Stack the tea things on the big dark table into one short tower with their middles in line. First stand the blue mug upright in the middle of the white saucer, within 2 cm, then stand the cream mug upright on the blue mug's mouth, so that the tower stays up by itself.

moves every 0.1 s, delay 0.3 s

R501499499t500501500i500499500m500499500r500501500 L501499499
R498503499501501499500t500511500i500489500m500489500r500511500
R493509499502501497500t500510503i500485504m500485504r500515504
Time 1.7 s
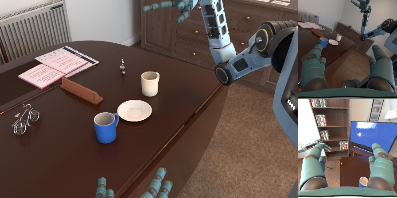C536 R512562440432507427427500568112t519434631i519566631m481566631r481434631e578628465 L496617332514507599592462489112t519566631i519434631m481434631r481566631e565619275

R484521500504503494500t500504500i500496500m500496500r500504500
R474535500507505490500t500502499i500498499m500498499r500502499 L502500500
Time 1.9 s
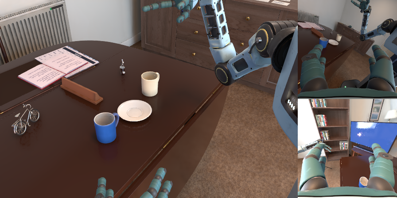C536 R512562440432507427427500568112t519434631i519566631m481566631r481434631e578628465 L496617332514507599592462489112t519566631i519434631m481434631r481566631e565619275

R466546500509507487500t500500498i500502498m500502498r500498498
R461553500510507486500t500502499i500499499m500499499r500501499
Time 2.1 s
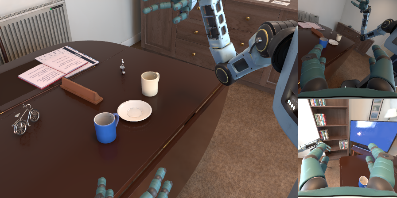C536 R511564440432509428427500569096t519443633i519556633m481556633r481444633e578628465 L496617332514507599592462489112t519566631i519434631m481434631r481566631e565619275

R460556500511508485500t500509502i500486502m500486502r500514502
R460558501511508484500t500524501i500464500m500464500r500536500
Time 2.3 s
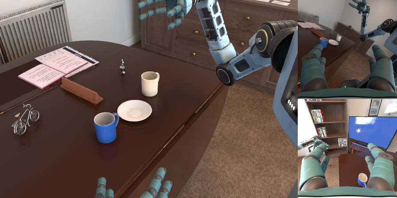C536 R506570440430515430429502571096t519443632i519556632m481556632r481444632e579628465 L496617332514507599592462489112t519566631i519434631m481434631r481566631e565619275

R461559500511508484500t500506501i500492501m500492501r500508501 L501499499
R461560500511508484500t500492499i500511498m500511498r500489498
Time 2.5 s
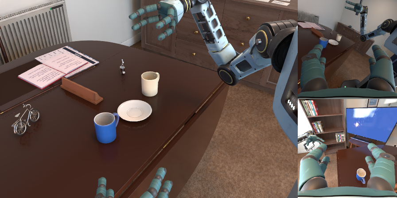C536 R501576440430522432431503573096t519444631i519556632m481556632r481444632e581627465 L496617332514507599592462490112t519566631i519434631m481434631r481566631e565619275

R462561500511509484500t500485498
R463561500511509484500
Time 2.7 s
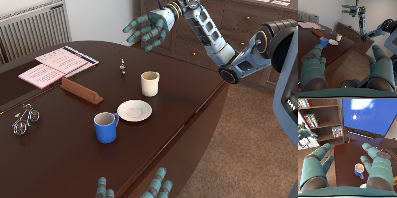C536 R493588441429534438435504576062t519458633i519537634m481537634r481463634e582627466 L496617332514507599592462490112t519566631i519434631m481434631r481566631e565619275

R465562500511509484500
R467562500512508485500e482487508
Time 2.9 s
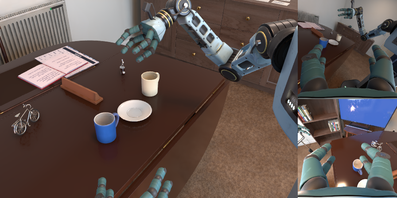C536 R486598441430544443439505579079t519450633i519546633m481546633r481454633e582625468 L496617332514507599592462490112t519566631i519434631m481434631r481566631e565619275

R468563500512508485500e478488504
R470564500512508485500e474490501
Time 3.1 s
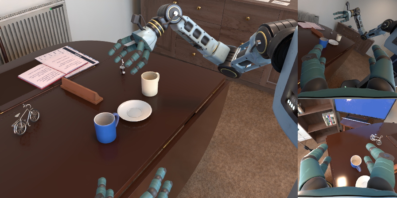C536 R480608441432553449443506582092t519445631i519553632m481553632r481447632e581623470 L496617332514507599592462490112t519566631i519434631m481434631r481566631e565619275

R471565500511509484500e471493496
R474566500511509484500e469497491
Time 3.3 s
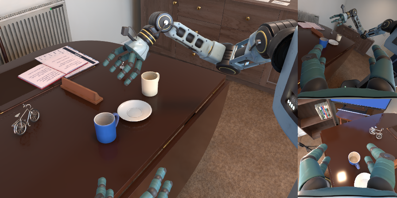C536 R476616441434560454446506584093t519445631i519554632m481554632r481446632e578621471 L496617332514507599592462490112t519566631i519434631m481434631r481566631e565619275

R477562500510508486500e469501486
R481556500510507487500e471503483
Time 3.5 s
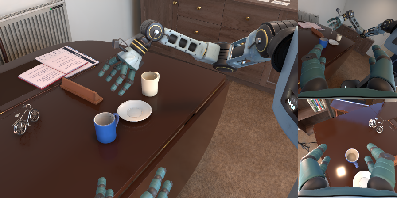C536 R469629441439570462451504587093t519445631i519554632m481554632r481446632e575619472 L496617332514507599592462490112t519566631i519434631m481434631r481566631e565619275

R486544499508505490500
R491531499506504493500
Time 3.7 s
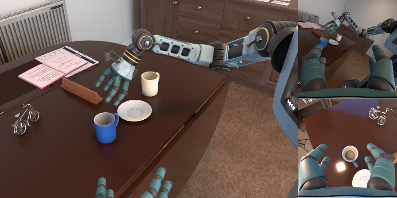C536 R465640441444577469455504589093t519445631i519554632m481554632r481446632e570618471 L496617332514507599592462490112t519566631i519434631m481434631r481566631e565619275

R495518499
R498509499502502498500
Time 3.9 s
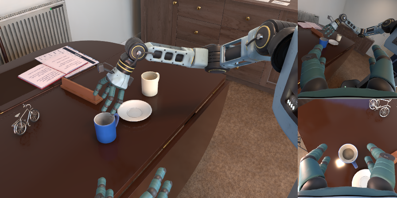C536 R463647441448581474458502591093t519445631i519554632m481554632r481446632e565619468 L496617332514507599592462490112t519566631i519434631m481434631r481566631e565619275

hold
hold
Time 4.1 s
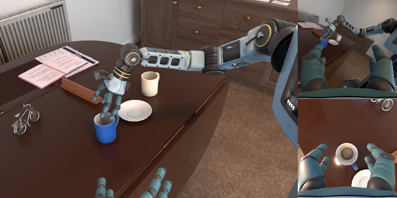C536 R460655441452585479461501592093t519445631i519554632m481554632r481446632e562619466 L496617332514507599592462490112t519566631i519434631m481434631r481566631e565619275

hold
hold
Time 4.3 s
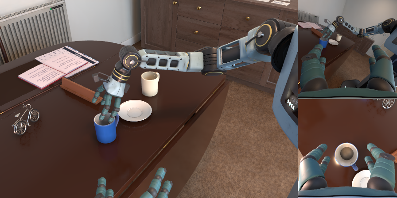C536 R460656441453586480461500592093t519445631i519554632m481554632r481446632e561619465 L496617332514507599592462489112t519566631i519434631m481434631r481566631e565619275

hold
R502498499
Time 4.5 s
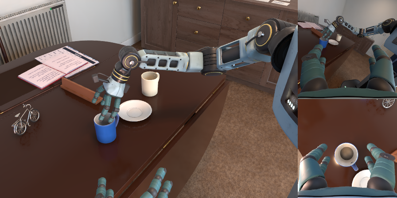C536 R460656441453586480462500592093t519445631i519554632m481554632r481446632e561619465 L496617332514507599592462490112t519566631i519434631m481434631r481566631e565619275

hold
hold
R502498500
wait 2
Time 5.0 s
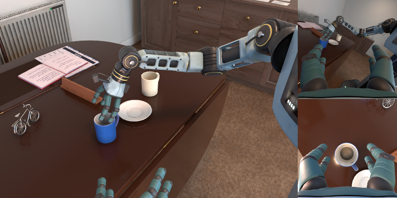C536 R460656441453586480462500592093t519445631i519554632m481554632r481446632e561619465 L496617332514507599592462489112t519566631i519434631m481434631r481566631e565619275

hold
R502507499t500502501
R503515499t500505501i500494501m500494501r500506501
R503528498t500504500i500497500m500497500r500503500
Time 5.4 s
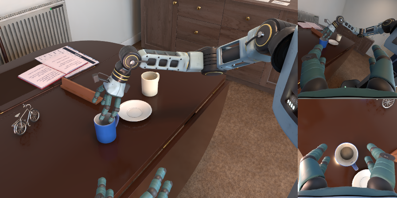C536 R460656441453586480462500592093t519445631i519554632m481554632r481446632e561619465 L496617332514507599592462489112t519566631i519434631m481434631r481566631e565619275

R503536498t500503501i500495501m500495501r500506501
R503542498500499500500t500502499i500499499m500499499r500502499
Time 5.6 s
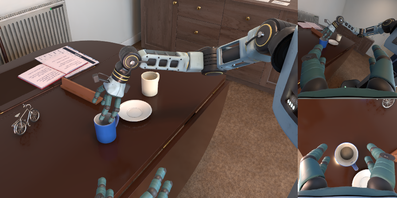C536 R460657441453586480462500592092t519446631i519554632m481554632r481446632e561619465 L496617332514507599592462489112t519566631i519434631m481434631r481566631e565619275

R503541499t500503499i500498499m500498499r500502499e502513489
R502532500i500498499m500498499r500502499
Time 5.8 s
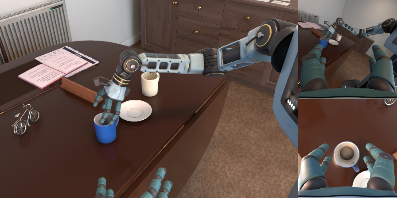C536 R460661441453586480462500592086t519449632i519551632m481551632r481449632e562620465 L496617332514507599592462489112t519566631i519434631m481434631r481566631e565619275

R502523499t500505500i500496500m500496500r500503500
R501512500t500506500i500496500m500496500r500504500
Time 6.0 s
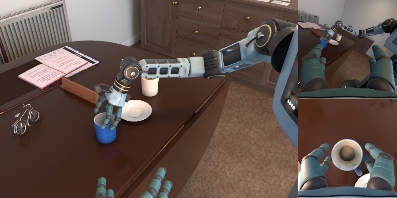C536 R461668441453586480461500592083t519450631i519550632m481550632r481451632e563622463 L496617332514507599592462489112t519566631i519434631m481434631r481566631e565619275

Rt500506500i500495500m500495500r500505500
Rt500505500i500496500m500496500
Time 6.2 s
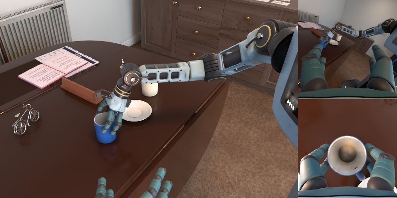C536 R461674441453586480461500592080t519452631i519549631m481549631r481452631e563624462 L496617332514507599592462490112t519566631i519434631m481434631r481566631e565619275

Rt500501500i500496500m500496500r500504500
Ri500495500m500495500r500505500
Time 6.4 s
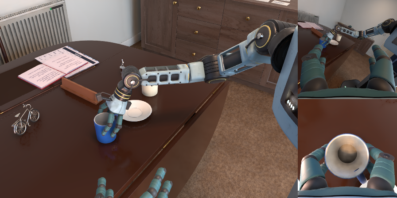C536 R461676441453586480461500592074t519456631i519546631m481546631r481454631e563625461 L496617332514507599592462489112t519566631i519434631m481434631r481566631e565619275

Rm500501500r500500499
Rt500504500i500496500m500496500r500504500
R502499499t500510499i500487499m500486499r500514499
Rt500516498i500478497m500476497r500524497
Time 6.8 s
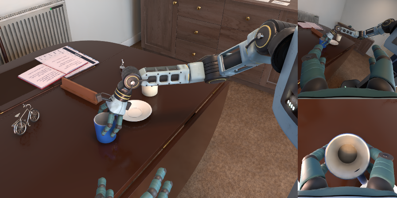C536 R461676441453586480461500592068t519458631i519543631m481543631r481457631e563625461 L496617332514507599592462489112t519566631i519434631m481434631r481566631e565619275

Rt500516498i500475496m500474496r500526496
R502496500r500525497
R502489501
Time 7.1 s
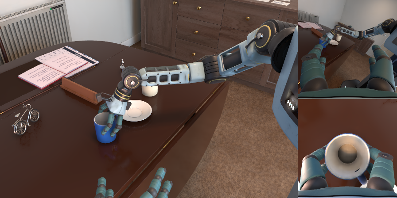C536 R461676441453586480461500592065t519460631i519541631m481542631r481458631e563625461 L496617332514507599592462489112t519566631i519434631m481434631r481566631e565619275

R506479507500502501500
R513468516500505501500
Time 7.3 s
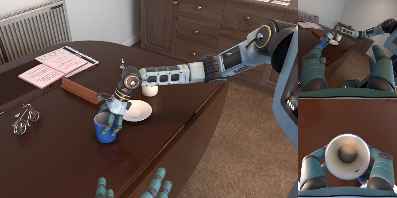C536 R461676441453586480461500592063t519461630i519541631m481542631r481459631e563625461 L496617332514507599592462489112t519566631i519434631m481434631r481566631e565619275

R522465528500510501500
R530470538500514500500e529489523
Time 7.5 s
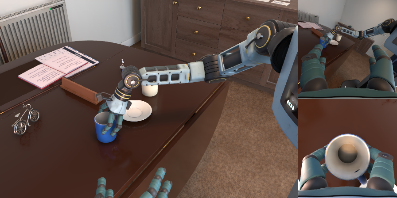C536 R461675441453586480461500592063t519461630i519540631m481542631r481459631e563625461 L496617332514507599592462489112t519566631i519434631m481434631r481566631e565619275

R534479544500517500500i500480498r500526497
R537488548500519500500
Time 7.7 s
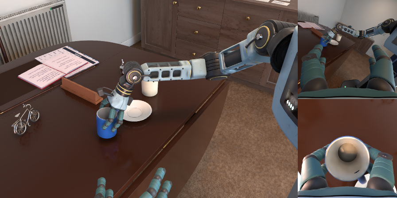C536 R463670444452586481464500593061t519461630i519539631m481542631r481458631e565623464 L496617332514507599592462489112t519566631i519434631m481434631r481566631e565619275

R537495550500520500500
R538500550500520499500
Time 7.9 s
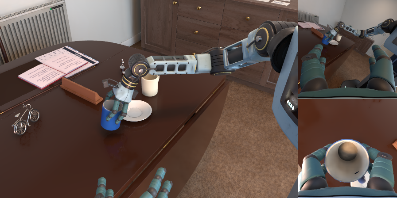C536 R467665450450586485471500596057t519463630i519536631m481542631r481458631e570621468 L496617332514507599592462489112t519566631i519434631m481434631r481566631e565619275

R536504547500518499500e534500504
R532509542500515499500
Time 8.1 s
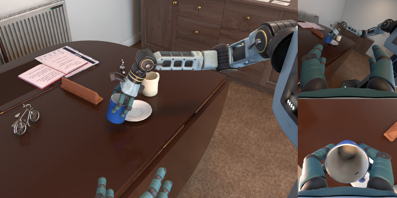C536 R473664458449585490481500598054t519465630i519535631m481542631r481458631e576620471 L496617332514507599592462489112t519566631i519434631m481434631r481566631e565619275

R524512532501511500500
R516513521501508500500
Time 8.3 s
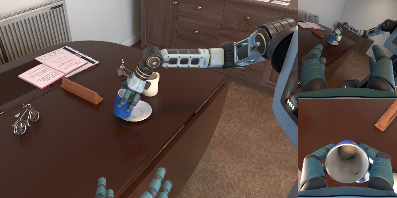C536 R479664466449586495492501600054t519465630i519535631m481542631r481458631e582619474 L496617332514507599592462489112t519566631i519434631m481434631r481566631e565619275

R509511511
hold
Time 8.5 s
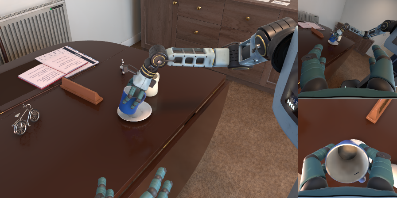C536 R482665472449586498498501600054t519465630i519535631m481542631r481458631e588619474 L496617332514507599592462489112t519566631i519434631m481434631r481566631e565619275

hold
Ri500484497m500475497r500525496
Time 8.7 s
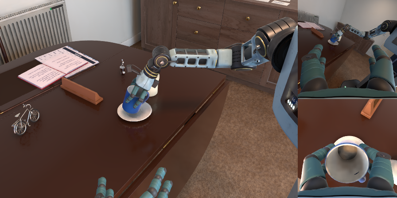C536 R485668477448586502504501600054t519465630i519535631m481542631r481458631e590620474 L496617332514507599592462489112t519566631i519434631m481434631r481566631e565619275

hold
hold
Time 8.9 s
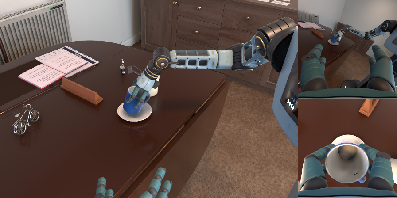C536 R486670477449586502505500600054t519465630i519535631m481542631r481458631e591620473 L496617332514507599592462489112t519566631i519434631m481434631r481566631e565619275

R501496499500500498500
R500494499500500495500
R498493499499500489500
R496493500498500484500
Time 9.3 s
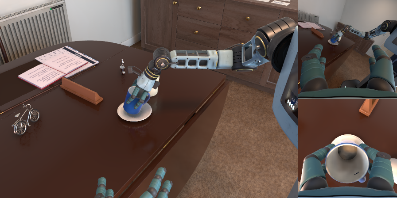C536 R486670477449586502505500600054t519465630i519535631m481542631r481458631e591620473 L496617332514507599592462489112t519566631i519434631m481434631r481566631e565619275

R495495501498500481500
R496498501499500482500
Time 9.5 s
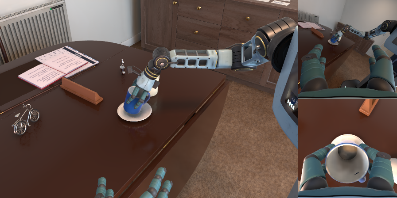C536 R486669477450587502505500600054t519465630i519535631m481542631r481458631e590620474 L496617332514507599592462489112t519566631i519434631m481434631r481566631e565619275

R498499501499500485500
R499500500499500490500
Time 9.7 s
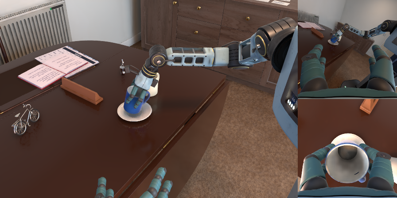C536 R485669477457590502505501600054t519465630i519535631m481542631r481458631e586618475 L496617332514507599592462490112t519566631i519434631m481434631r481566631e565619275

hold
R501498499500500498500
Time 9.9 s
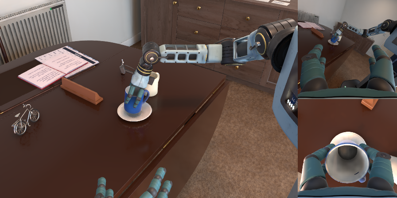C536 R485669477465594501505501600054t519465630i519535631m481542631r481458631e580615476 L496617332514507599592462490112t519566631i519434631m481434631r481566631e565619275

hold
hold
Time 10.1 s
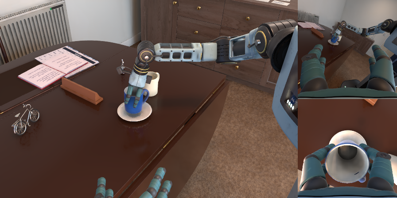C536 R484669478474597500505501600054t519465630i519535631m481542631r481458631e576614476 L496617332514507599592462490112t519566631i519434631m481434631r481566631e565619275

hold
R502499499
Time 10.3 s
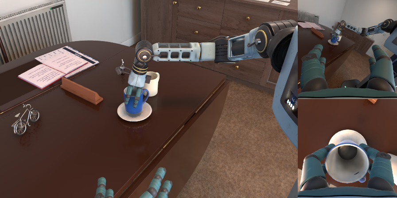C536 R484669478476597500505501600054t519465630i519535631m481542631r481458631e575614476 L496617332514507599592462490112t519566631i519434631m481434631r481566631e565619275

R502501499500500499500
R502503499500500498500
R502504499
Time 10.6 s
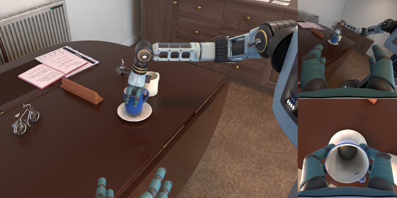C536 R484669478476597500505501600054t519465630i519535631m481542631r481458631e575614476 L496617332514507599592462490112t519566631i519434631m481434631r481566631e565619275

R502505499
R501505499
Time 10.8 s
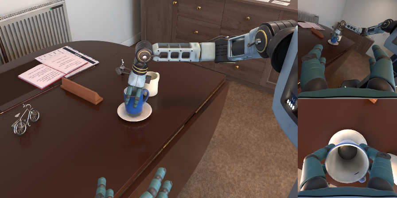C536 R484670478476597500505501600054t519465630i519535631m481542631r481458631e575614476 L496617332514507599592462489112t519566631i519434631m481434631r481566631e565619275

R501506499t499510499i501484497m501474496r501526496
R501506499
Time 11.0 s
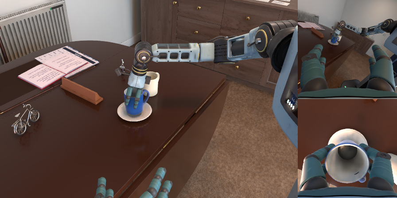C536 R484671478477597500505501600054t519465630i519535631m481542631r481458631e574614475 L496617332514507599592462490112t519566631i519434631m481434631r481566631e565619275

R502506499
R502505499i501484497m501475496r501525496
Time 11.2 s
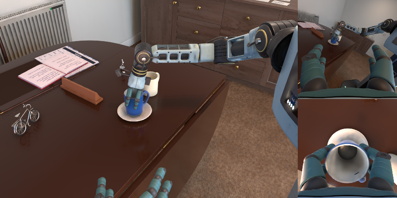C536 R484672477477597500505501600054t519465630i519535631m481542631r481458631e574614475 L496617332514507599592462489112t519566631i519434631m481434631r481566631e565619275

R502504499
R501503499
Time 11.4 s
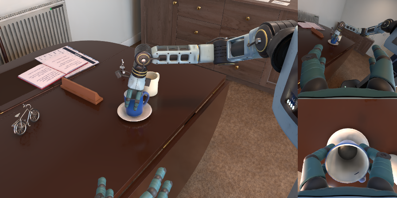C536 R484673477477597500505501600054t519465630i519535631m481542631r481458631e574615475 L496617332514507599592462489112t519566631i519434631m481434631r481566631e565619275

R501498499
hold
